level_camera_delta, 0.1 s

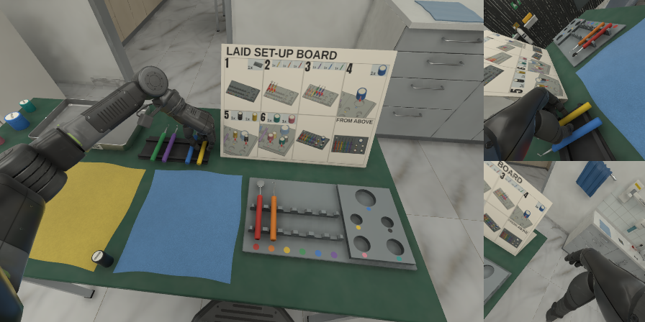R 491 252 270, 0 100 0, 10 0 100, 96, tips 15 -12 123, 21 106 124, 4 106 125, -13 107 122, -28 104 102. L -118 492 446, 0 100 0, -99 0 11, 9, tips 15 -30 125, 15 -64 126, 6 -43 74, -10 -41 66, -22 -39 59. Base. Head 6 49. Camera 517, 0 78 62, 100 1 0

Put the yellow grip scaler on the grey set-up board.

R500500500 L500500501500500500494t499495500i500506500m500500499r500500500l500500500 B500500500 E501500
